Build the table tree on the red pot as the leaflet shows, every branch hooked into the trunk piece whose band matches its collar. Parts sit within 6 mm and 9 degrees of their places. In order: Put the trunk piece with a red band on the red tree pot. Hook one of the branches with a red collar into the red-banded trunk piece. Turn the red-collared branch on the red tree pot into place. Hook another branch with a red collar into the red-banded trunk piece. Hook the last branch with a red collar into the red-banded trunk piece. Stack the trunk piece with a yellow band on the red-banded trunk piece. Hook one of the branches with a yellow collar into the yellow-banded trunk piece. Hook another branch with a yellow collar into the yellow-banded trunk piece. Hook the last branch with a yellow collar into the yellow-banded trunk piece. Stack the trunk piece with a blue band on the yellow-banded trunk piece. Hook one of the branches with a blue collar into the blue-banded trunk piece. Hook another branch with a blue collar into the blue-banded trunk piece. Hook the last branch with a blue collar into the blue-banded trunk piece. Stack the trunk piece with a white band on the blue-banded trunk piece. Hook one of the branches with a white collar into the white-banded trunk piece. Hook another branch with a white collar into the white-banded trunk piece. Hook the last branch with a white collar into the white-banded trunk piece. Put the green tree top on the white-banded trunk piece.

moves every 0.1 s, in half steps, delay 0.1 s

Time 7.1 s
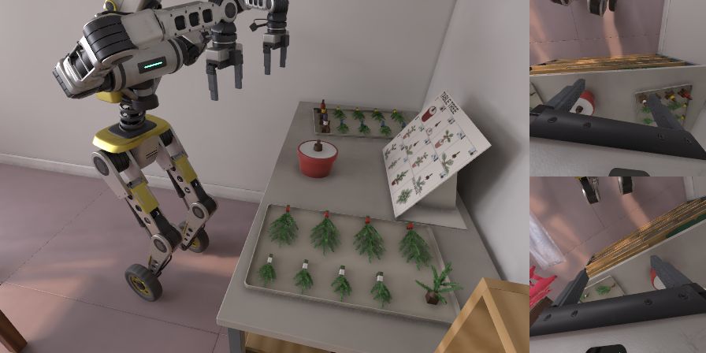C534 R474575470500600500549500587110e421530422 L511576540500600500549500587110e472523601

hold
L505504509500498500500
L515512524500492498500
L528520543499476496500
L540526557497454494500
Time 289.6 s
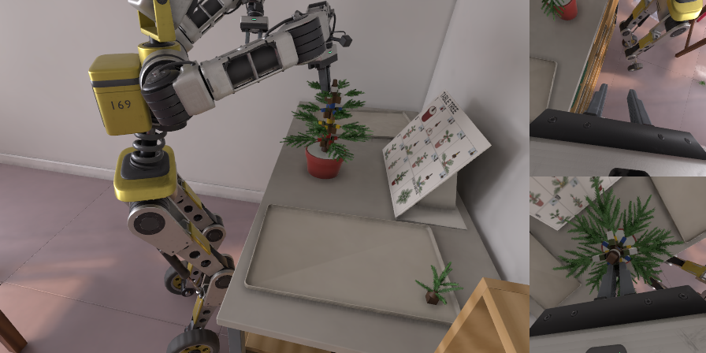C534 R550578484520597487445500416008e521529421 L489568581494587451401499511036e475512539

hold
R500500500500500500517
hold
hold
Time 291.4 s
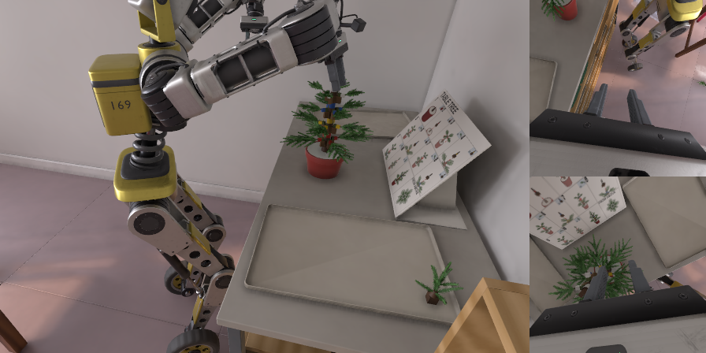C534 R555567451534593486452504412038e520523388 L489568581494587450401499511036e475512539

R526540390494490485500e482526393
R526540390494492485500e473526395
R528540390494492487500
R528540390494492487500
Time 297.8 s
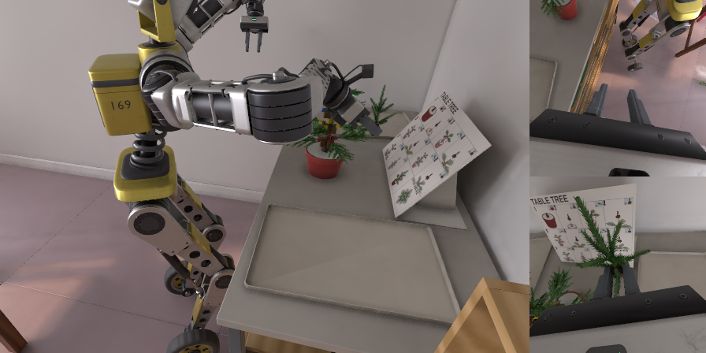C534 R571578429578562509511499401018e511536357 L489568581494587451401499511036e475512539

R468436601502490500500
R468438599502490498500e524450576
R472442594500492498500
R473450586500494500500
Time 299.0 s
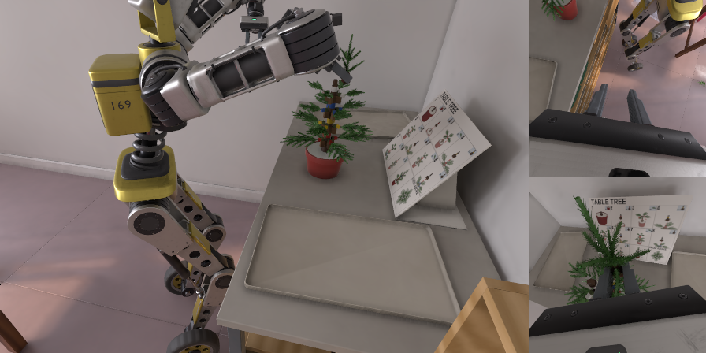C534 R560561465577562516520500402018e519523384 L489568581494587451401499511036e475512539

R497502521
R491502541
R485502558
R483502561
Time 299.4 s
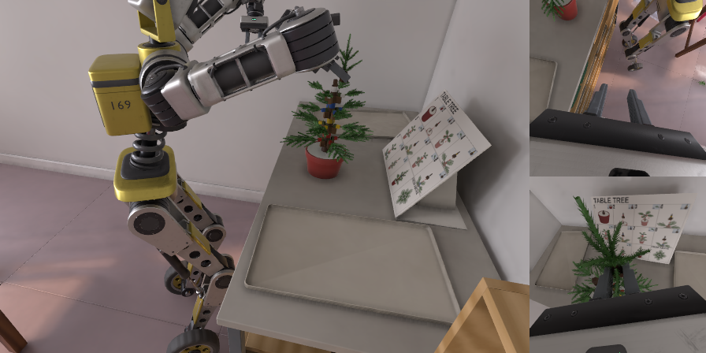C534 R559562471577562516520500402018e521523392 L489568581494587451401499511036e475512539

R488504550500498500500e498492551
R492502533
R496500517
hold
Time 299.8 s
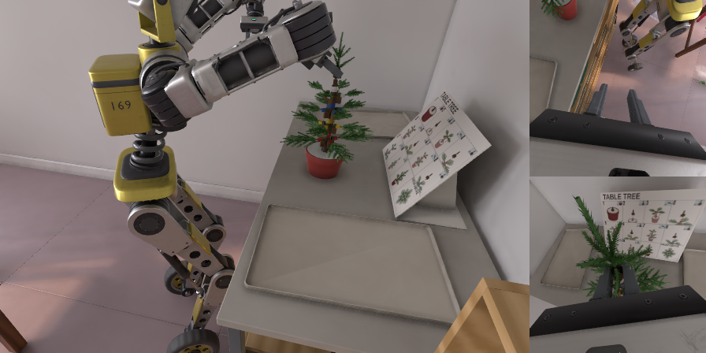C534 R556562480577562516521500402018e521522400 L489568581494587451401499511036e475513539

hold
hold
R500502500
R500508498
R500512498
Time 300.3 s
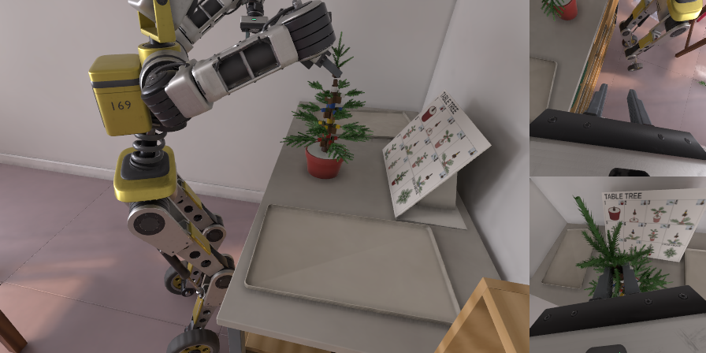C534 R556563481577562516521500402018e521522400 L489568581494587451401499511036e475513539

R500512500
R500510500
R500512500
R500512500
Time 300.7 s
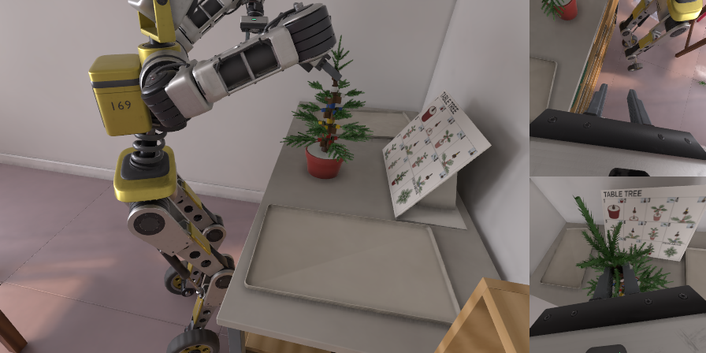C534 R556565480577562516521500402018e521523400 L489568581494587451401499511036e475513539

R500512500
R500510500
R500510500
R500510500
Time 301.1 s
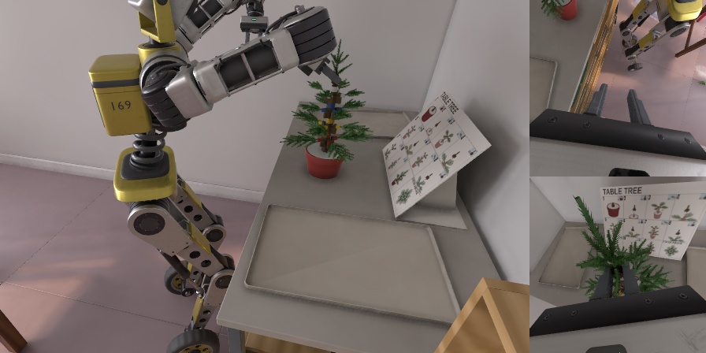C534 R556568480577562516521500402018e522524400 L489568581494587451401499511036e475513539

R500508500
R500502500500502500500
hold
hold
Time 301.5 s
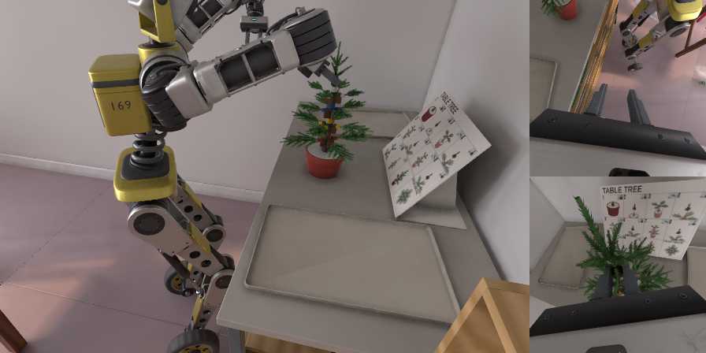C534 R556569480577561516520500402018e522524401 L489568581494587451401499511036e475513539

R500502500500500500520
hold
hold
hold
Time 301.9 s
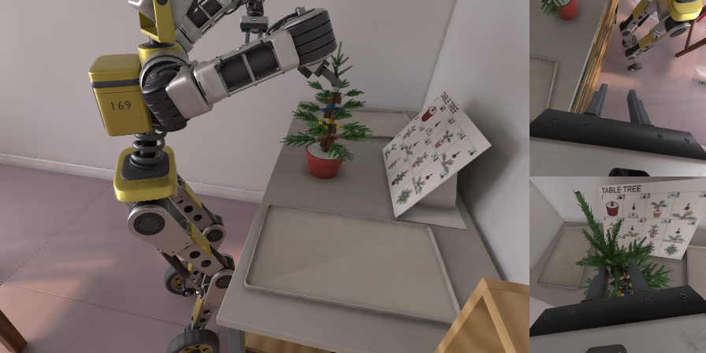C534 R556569480577561516520500402038e522525401 L489568581494587451401499511036e475513539

hold
hold
R488490498
R473478493500500500532
R450460488
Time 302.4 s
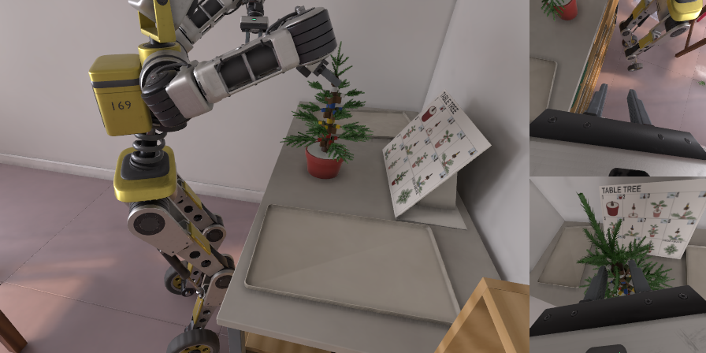C534 R553567480577562516520500402042e521523400 L489568581494587450401499511036e475513539

R432446484
R419436482
R417434482
R425442483e472454500
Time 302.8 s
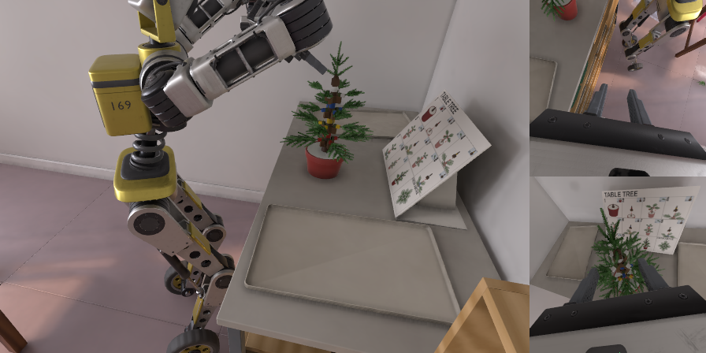C534 R537554477577561516520500402070e517515399 L489568581494587450401499511036e475513539

R438454486
R456468489
R473480493
R488490498
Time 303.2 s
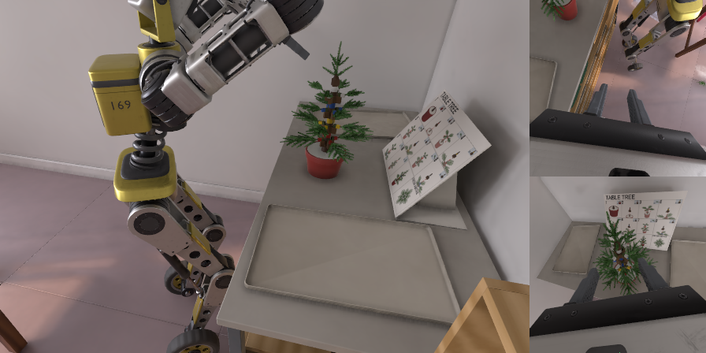C534 R527546474577561516520500402070e513509399 L489568581494587450401499511036e475512539

hold
hold
hold
hold
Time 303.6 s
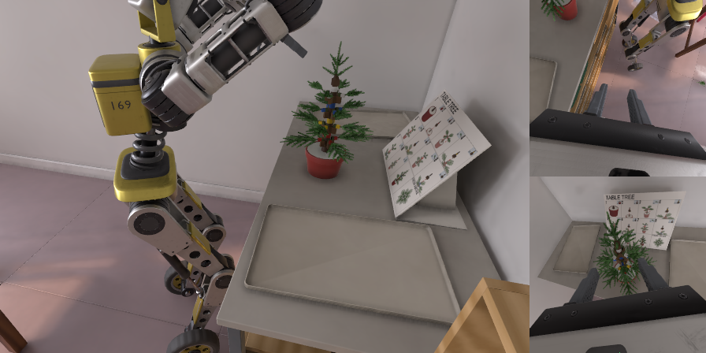C534 R526546474577561516520500402070e513508399 L489568581494587450401499511036e475512539

hold
hold
hold
hold
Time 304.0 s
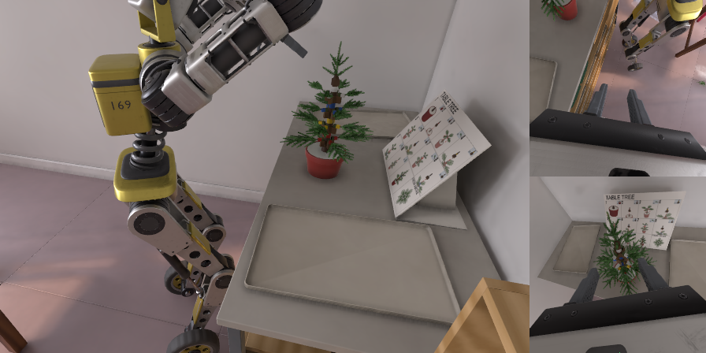C534 R527546474577561516520500402070e513508399 L489568581494587451401499511036e475512539

done
